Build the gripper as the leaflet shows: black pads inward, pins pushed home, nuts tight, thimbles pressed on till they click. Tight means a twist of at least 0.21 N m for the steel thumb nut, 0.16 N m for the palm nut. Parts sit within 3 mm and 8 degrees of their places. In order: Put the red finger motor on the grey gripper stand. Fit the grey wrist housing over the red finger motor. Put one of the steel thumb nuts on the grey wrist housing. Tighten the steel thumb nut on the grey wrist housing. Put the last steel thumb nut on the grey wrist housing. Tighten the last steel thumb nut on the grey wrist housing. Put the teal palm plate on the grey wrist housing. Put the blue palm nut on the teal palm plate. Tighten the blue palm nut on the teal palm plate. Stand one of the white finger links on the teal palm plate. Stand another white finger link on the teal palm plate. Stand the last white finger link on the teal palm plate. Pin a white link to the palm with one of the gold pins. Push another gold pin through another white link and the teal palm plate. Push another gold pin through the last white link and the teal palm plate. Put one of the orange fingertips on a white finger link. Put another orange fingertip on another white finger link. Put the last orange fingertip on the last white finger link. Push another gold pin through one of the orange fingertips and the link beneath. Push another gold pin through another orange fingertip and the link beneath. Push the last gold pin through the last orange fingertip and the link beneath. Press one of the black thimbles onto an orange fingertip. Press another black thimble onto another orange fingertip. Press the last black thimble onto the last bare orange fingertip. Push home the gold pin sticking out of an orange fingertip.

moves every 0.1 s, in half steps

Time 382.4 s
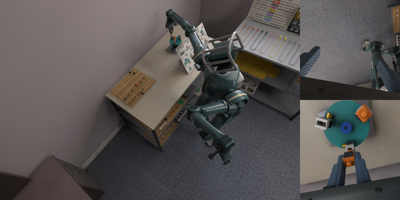C559 R504846649502600499433501426018e541796586 L557800322500600499465501594110e525779382

hold
hold
hold
R500500500502500499500
hold
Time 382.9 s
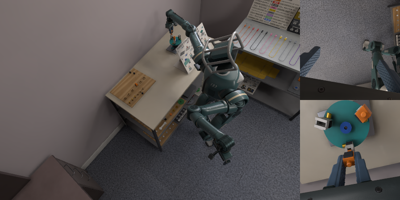C559 R503846649503600500433502426018e543796586 L557800322500600499465501594110e525779382

hold
hold
R501500502498500501500
hold
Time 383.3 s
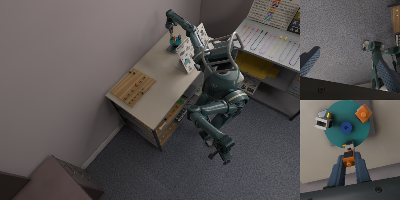C559 R504846649503600500433502426018e543796586 L557800322500600499465501594110e525779382

hold
hold
hold
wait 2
R500500500497500499500
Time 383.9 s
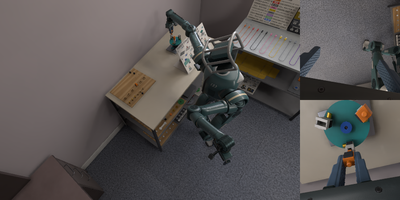C559 R504846649503600500433501426018e542796586 L557800322500600499465501594110e525779382

hold
R499502498
hold
hold
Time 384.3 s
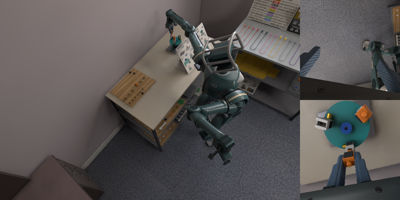C559 R504847649503600498433501426018e541796586 L557800322500600499465501594110e525779382

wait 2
R500498500501500502500
hold
R500500500501500502500
hold
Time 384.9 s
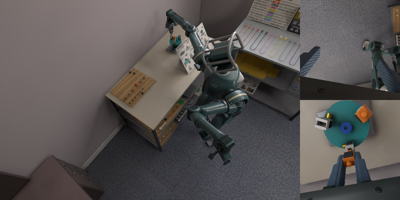C559 R504846649502600499433501426018e542796586 L557800322500600499465501594110e525779382

hold
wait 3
R500500500502500499500
hold
hold
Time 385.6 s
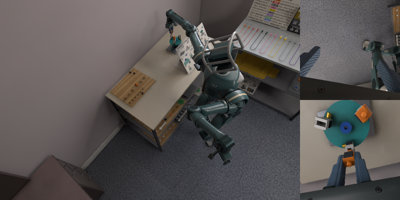C559 R504846649502600500433501426018e543796586 L557800322500600499465501594110e525779382

hold
R498500501
hold
hold
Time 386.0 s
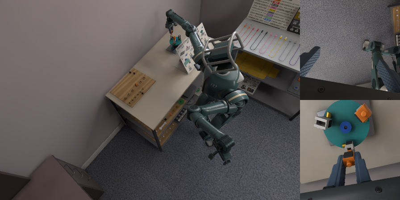C559 R503847649502600500433501426018e543796586 L557800322500600499465501594110e525779382

hold
R500502500
R500506500
R500510500
R500512500
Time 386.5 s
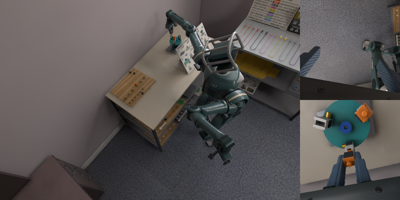C559 R503848649502600500433501426018e543797586 L557800322500600499465501594110e525779382

R500512500
R500510500
R500510500
R500512500
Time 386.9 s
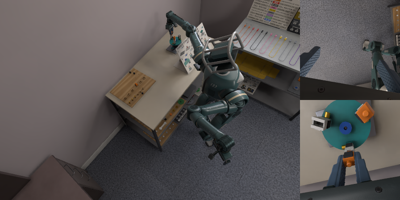C559 R503851649502600500433501426018e543797586 L557800322500600499465501594110e525779382

R500510500
hold
hold
hold
